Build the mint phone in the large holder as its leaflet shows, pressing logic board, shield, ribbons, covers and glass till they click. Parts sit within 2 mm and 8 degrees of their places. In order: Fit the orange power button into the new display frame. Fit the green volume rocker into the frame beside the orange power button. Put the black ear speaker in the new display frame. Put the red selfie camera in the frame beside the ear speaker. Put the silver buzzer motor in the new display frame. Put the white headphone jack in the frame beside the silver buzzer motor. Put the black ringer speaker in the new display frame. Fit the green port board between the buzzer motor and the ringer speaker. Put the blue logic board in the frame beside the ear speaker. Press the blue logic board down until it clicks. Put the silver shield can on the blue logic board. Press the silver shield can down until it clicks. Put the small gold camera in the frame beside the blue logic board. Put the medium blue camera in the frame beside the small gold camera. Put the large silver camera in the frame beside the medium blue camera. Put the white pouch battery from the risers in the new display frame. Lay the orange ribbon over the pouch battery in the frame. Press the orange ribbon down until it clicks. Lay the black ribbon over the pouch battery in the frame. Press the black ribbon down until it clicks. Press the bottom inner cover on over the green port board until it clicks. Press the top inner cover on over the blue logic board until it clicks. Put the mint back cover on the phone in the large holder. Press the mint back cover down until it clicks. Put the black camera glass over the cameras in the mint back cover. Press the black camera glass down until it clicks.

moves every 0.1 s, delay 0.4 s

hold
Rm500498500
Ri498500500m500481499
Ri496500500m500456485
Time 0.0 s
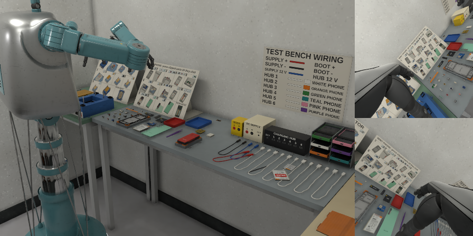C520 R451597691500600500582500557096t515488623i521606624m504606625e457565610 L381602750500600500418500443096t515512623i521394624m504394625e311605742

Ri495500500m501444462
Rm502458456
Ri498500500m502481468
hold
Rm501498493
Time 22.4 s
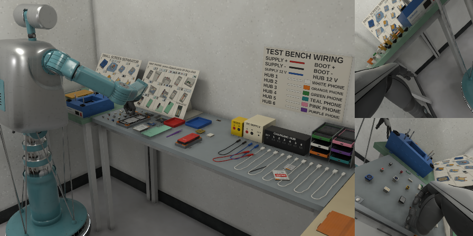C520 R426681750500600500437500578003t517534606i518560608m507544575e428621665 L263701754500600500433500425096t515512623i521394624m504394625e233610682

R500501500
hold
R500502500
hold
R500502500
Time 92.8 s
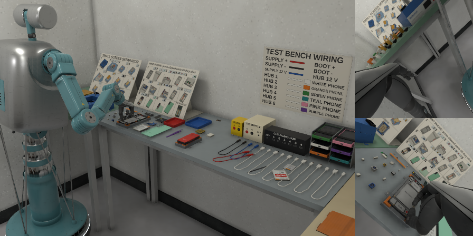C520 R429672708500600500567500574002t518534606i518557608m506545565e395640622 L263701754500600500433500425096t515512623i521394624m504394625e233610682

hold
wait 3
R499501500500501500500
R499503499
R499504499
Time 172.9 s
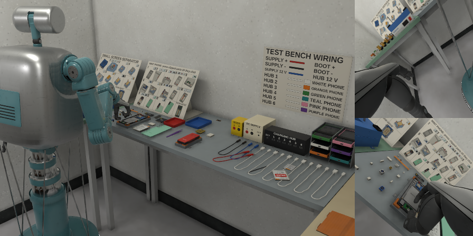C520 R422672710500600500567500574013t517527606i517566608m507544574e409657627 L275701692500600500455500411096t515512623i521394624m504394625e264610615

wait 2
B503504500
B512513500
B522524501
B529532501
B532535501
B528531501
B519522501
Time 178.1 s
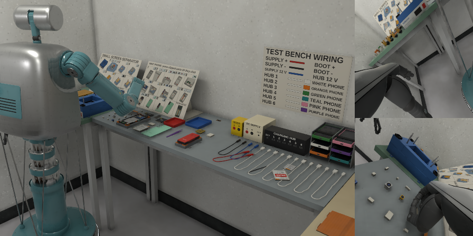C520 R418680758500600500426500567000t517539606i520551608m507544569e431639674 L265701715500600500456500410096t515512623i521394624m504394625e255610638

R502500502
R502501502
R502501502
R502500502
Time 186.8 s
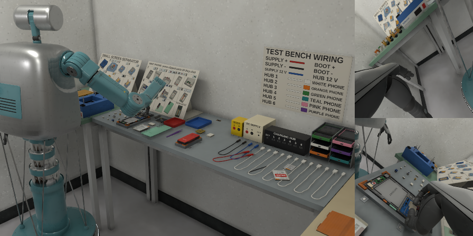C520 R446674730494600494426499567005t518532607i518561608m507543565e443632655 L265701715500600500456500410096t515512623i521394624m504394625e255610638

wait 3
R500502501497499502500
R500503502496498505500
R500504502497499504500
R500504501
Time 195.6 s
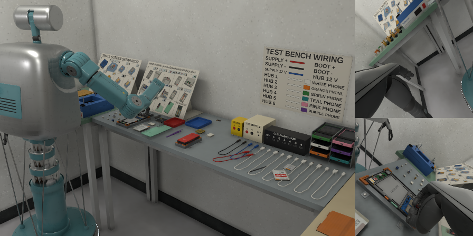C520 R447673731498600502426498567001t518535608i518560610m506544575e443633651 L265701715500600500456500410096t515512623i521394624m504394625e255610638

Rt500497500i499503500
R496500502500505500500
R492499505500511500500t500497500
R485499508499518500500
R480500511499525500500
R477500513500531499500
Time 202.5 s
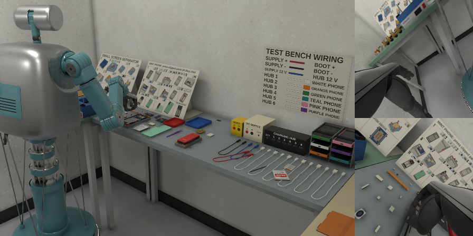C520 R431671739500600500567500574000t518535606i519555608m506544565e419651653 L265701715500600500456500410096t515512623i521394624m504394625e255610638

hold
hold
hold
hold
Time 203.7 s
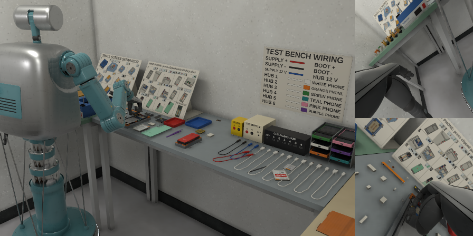C520 R436676736500600500567500575000t518535606i519555608m506544565e420650648 L265701715500600500456500410096t515512623i521394624m504394625e255610638

R501501501
R499501501
R498501500
R498500499
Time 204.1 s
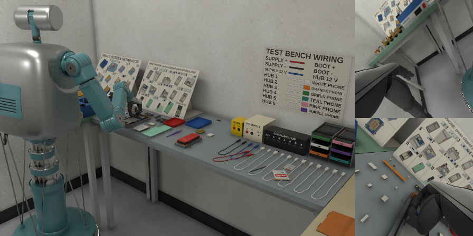C520 R436677736500600500567500575000t518535606i519555608m506544565e420650647 L265701715500600500456500410096t515512623i521394624m504394625e255610638

R499500499
R500500499
R501500499
R501500500
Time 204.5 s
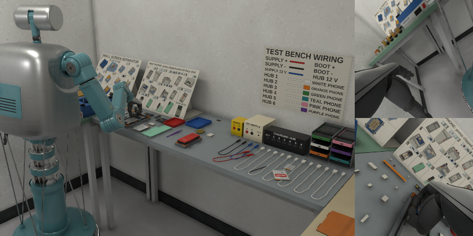C520 R436678736500600500567500575000t518535606i519555608m506544565e419650647 L265701715500600500456500410096t515512623i521394624m504394625e255610638

R501501501
R500501502
R499500501
R499500499
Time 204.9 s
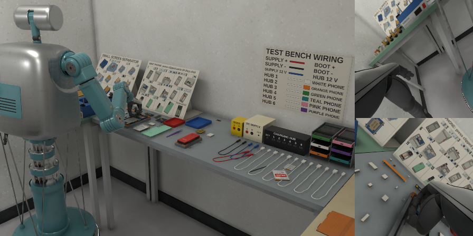C520 R436678736500600500567500575000t518535606i519555608m506544565e419650647 L265701715500600500456500410096t515512623i521394624m504394625e255610638

hold
hold
hold
Rt500502499i501498499
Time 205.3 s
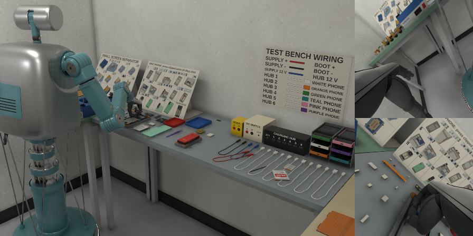C520 R436678736500600500567500575000t518535606i519555608m506544565e419650647 L265701715500600500456500410096t515512623i521394624m504394625e255610638

Rt500501500i500499500
Rt500499500i500501500
Rt500498500i499502500
hold
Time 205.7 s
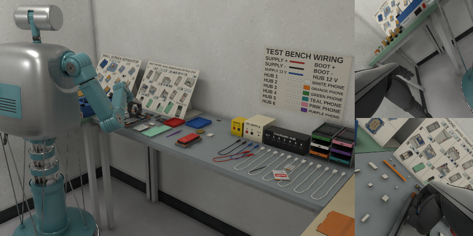C520 R436678736500600500567500575000t518535606i519555608m506544565e419650647 L265701715500600500456500410096t515512623i521394624m504394625e255610638

Rt500499500
Rt500501500i500501500
hold
hold
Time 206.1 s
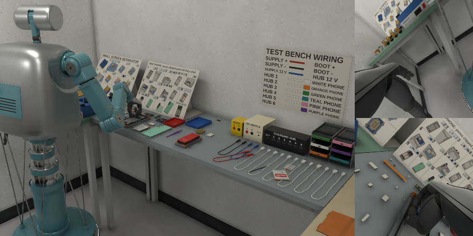C520 R436678736500600500567500575001t518534606i518556608m506544565e419650647 L265701715500600500456500410096t515512623i521394624m504394625e255610638

R501500501
R502500502
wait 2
R500500500
R499499499
R499496499t500501500
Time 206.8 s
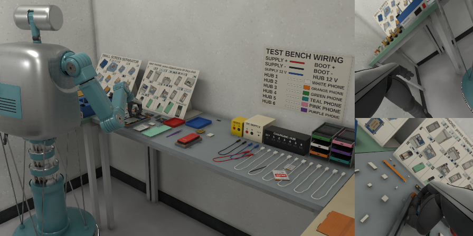C520 R436678736500600500567500575001t518535606i518558608m506544565e419650648 L265701715500600500456500410096t515512623i521394624m504394625e255610638

R499492499i500502500m500500503
R500487500m500500506
R500485500m500500506
R500487500m500500506
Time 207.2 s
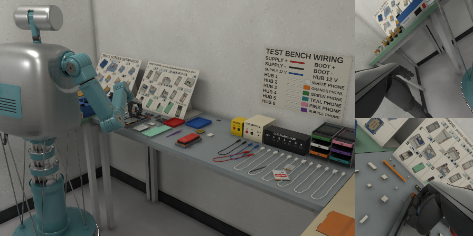C520 R436678736500600500567500575001t518535606i518558608m506544565e419650648 L265701715500600500456500410096t515512623i521394624m504394625e255610638

R500491500m500500502
Rm500500502
R500498500m500500502
hold
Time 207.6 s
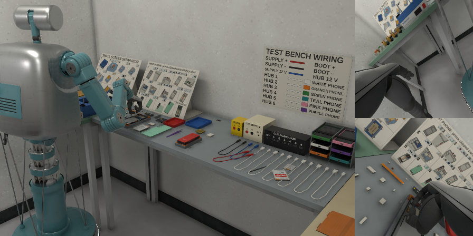C520 R436673736500600500567500574001t518535606i518559608m506544570e420650649 L265701715500600500456500410096t515512623i521394624m504394625e255610638

R500500500
R499501500500499500500t499496501i499503500
R496501499500495500500
R493500498500489500500t500497500
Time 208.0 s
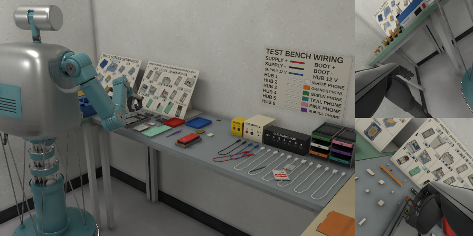C520 R436670736500600500567500575001t518535606i518560608m506543573e421650650 L265701715500600500456500410096t515512623i521394624m504394625e255610638

R487500496500481500500
R483500495500474500500
R479500495500469501500
R478500495500467501500
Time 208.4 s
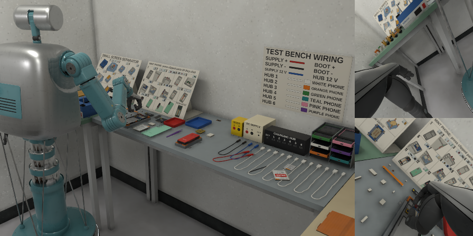C520 R435670736500600500563500578006t517532607i518562608m506544574e421649649 L265701715500600500456500410096t515512623i521394624m504394625e255610638

R477500494500466500500
R477500494500466500500
R477500494500466501500
R477500494500466501500
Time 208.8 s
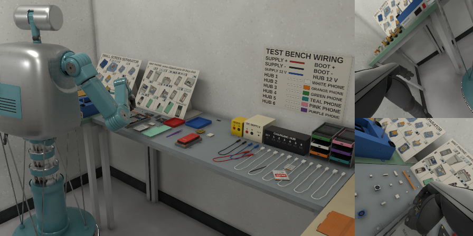C520 R427670734500600500528500596006t518532606i518563608m506544574e427646643 L265701715500600500456500410096t515512623i521394624m504394625e255610638

R477500494500465501500
R478500494499466501500
R480501495500469501500
R482503496500473500500
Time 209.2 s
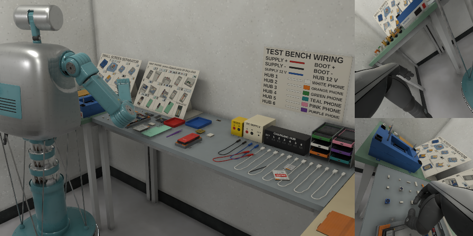C520 R418670731500600500479500598006t518532606i518563608m506544574e434640639 L265701715500600500456500410096t515512623i521394624m504394625e255610638

R487505497500482500500
R493506498500490501500
R497504499500496501500
hold
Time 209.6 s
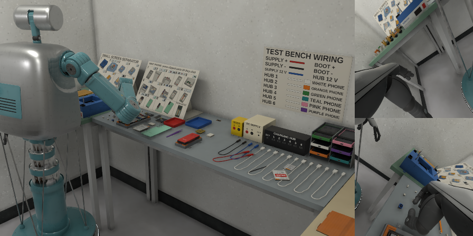C520 R409671729500600500436500577006t518532606i518563608m506544574e440635643 L265701715500600500456500410096t515512623i521394624m504394625e255610638

hold
hold
hold
hold
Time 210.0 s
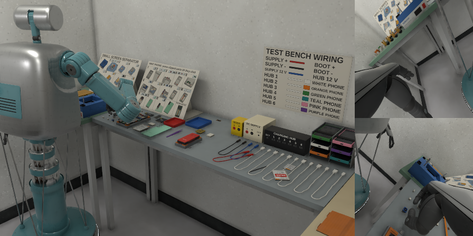C520 R406673728500600500426500568006t518532606i518563608m506544574e440635645 L265701715500600500456500410096t515512623i521394624m504394625e255610638

R498508498
R496514496
R497515497
R499512499
R500509500
R500505500
R500502500
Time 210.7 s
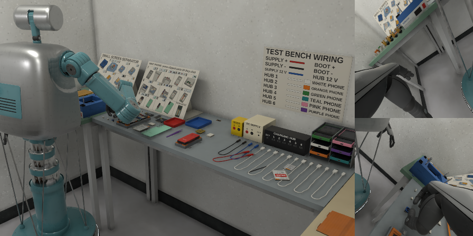C520 R405676727500600500426500568006t518532606i518563608m506544574e439636644 L265701715500600500456500410096t515512623i521394624m504394625e255610638

R500501500
hold
hold
Rt500502500i501497500
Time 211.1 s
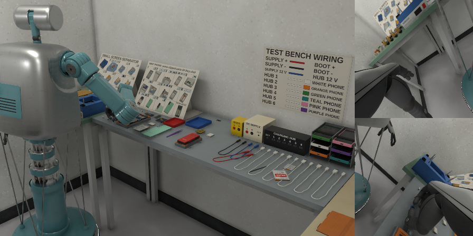C520 R405679727499600500426500568006t518532606i518563608m506544574e438637643 L265701715500600500456500410096t515512623i521394624m504394625e255610638

Rt500505500i501495500
Ri501495500
Ri500495500
Ri500495500
Rt500498499i500498498m500500499
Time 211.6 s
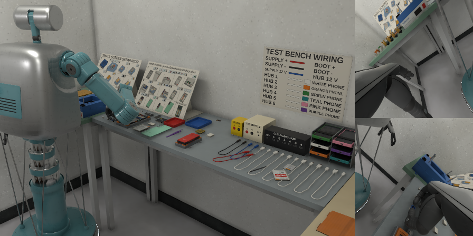C520 R405680727500600500426500568005t518533606i518561608m506544574e438637643 L265701715500600500456500410096t515512623i521394624m504394625e255610638

Rt501501498i501497497m500500497
hold
Rt500504498i500497499m500500497
Rm500500497
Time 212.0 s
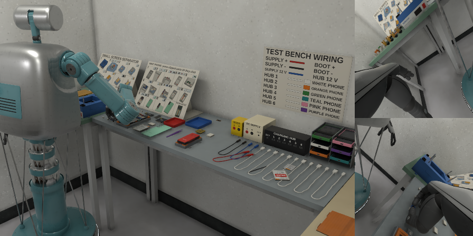C520 R405679727499600500426499568000t518535607i518557609m506544574e438637643 L265701715500600500456500410096t515512623i521394624m504394625e255610638

Rm500500497
Rt500503499m500500497
Rm500500497
hold
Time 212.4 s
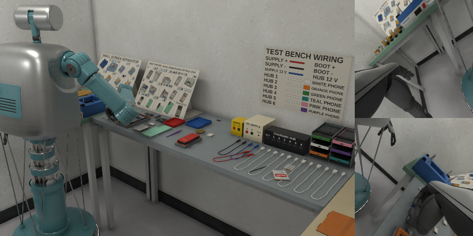C520 R405680727500600500426500568001t518534606i519557607m506544571e438637643 L265701715500600500456500410096t515512623i521394624m504394625e255610638

R500497500m500500497
R500493500
R500488500
R500486500
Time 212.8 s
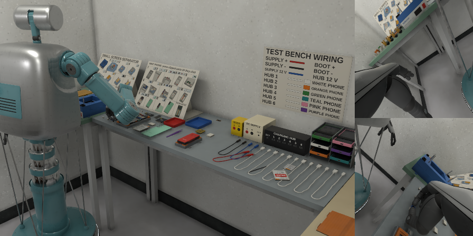C520 R405680727500600500426500568001t518535606i518557608m507544567e438637643 L265701715500600500456500410096t515512623i521394624m504394625e255610638

R500488500
R500490500
hold
R500498500
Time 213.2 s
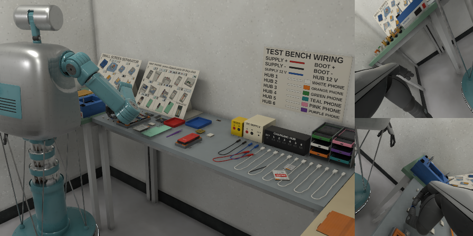C520 R405676727500600500427500568001t518535606i519556608m507544565e439636643 L265701715500600500456500410096t515512623i521394624m504394625e255610638

hold
hold
R506497502
R514495505499500500500e502498505
